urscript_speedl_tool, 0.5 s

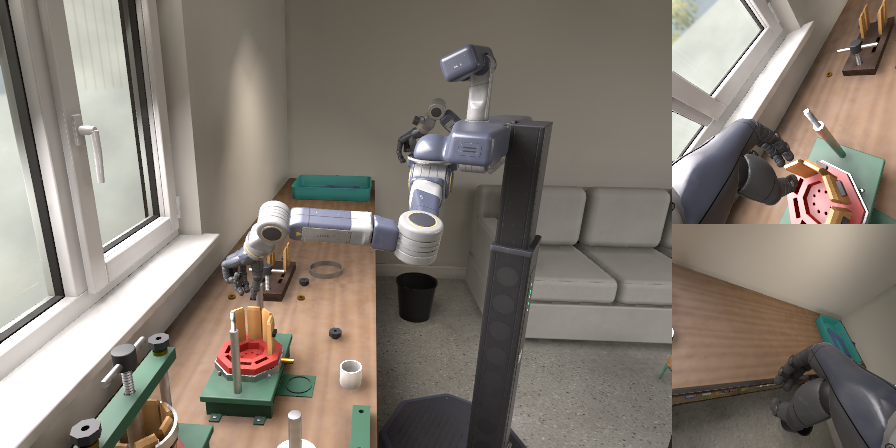R 289 328 1844, 0 100 1, -75 0 66, 16, tips 15 31 124, 23 63 126, 6 62 126, -10 40 66, -22 39 59. L -205 495 990, -1 100 3, 76 3 -65, 17, tips 15 -31 125, 23 -62 125, 6 -63 125, -10 -41 66, -22 -39 60. Base. Camera 735, 0 31 95, 100 -1 0

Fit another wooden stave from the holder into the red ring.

speedl(in_tool([-0.008, 0.007, 0.005, 0.00, 0.01, 0.00]), a=5) # right
rq_move(213) # right
set_thumb([0.000, 0.000, 0.000]) # right
set_index([0.000, 0.000, 0.000]) # right
set_middle([0.000, 0.000, 0.000]) # right
set_ring([0.000, 0.000, 0.000]) # right
set_little([0.000, 0.000, 0.000]) # right
speedl(in_tool([0.007, -0.006, -0.003, 0.00, -0.01, 0.00]), a=5) # left
rq_move(211) # left
set_thumb([0.000, 0.000, 0.000]) # left
set_index([0.000, 0.000, 0.000]) # left
set_middle([0.000, 0.000, 0.000]) # left
set_ring([0.000, 0.000, 0.000]) # left
set_little([0.000, 0.000, 0.000]) # left
set_base([0.102, -0.192, 0.363])
